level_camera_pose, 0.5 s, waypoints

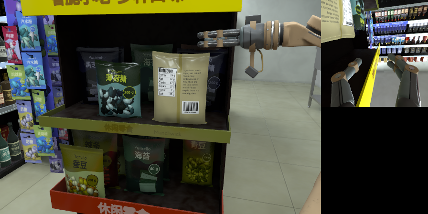R 108 16 601, -93 7 37, -37 -3 -93, 55, tips 0 -35 122, 10 34 123, -10 34 123. Camera 1082, 0 29 96, 100 0 0
R527504400407507537463497407055t500500500i500500500m500500500

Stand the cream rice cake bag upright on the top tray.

R522504386406505532467497406054
